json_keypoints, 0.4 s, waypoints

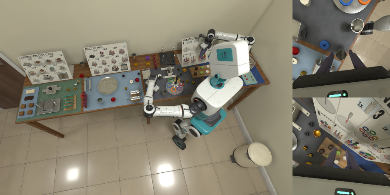R 421 -380 963, 0 0 -100, 1 -100 0, 38. L 448 268 877, 0 0 -100, -100 -7 0, 64. Base. Camera -60 744 2175, 35 -28 -89, -65 -76 -2
{"right": {"points": [420.5, -380.2, 1082.7, 420.3, -351.0, 962.7, 420.8, -409.2, 962.7]}, "left": {"points": [448.6, 268.2, 997.4, 406.7, 265.0, 877.6, 490.0, 271.1, 877.3]}, "base": [0.0, 0.0, 0.000]}

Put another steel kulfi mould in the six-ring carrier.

{"right": {"points": [420.5, -380.1, 1082.7, 420.2, -351.0, 962.7, 420.8, -409.2, 962.7]}, "left": {"points": [448.6, 268.2, 996.4, 424.6, 266.3, 876.5, 472.0, 269.8, 876.4]}, "base": [0.0, 0.0, -0.001]}
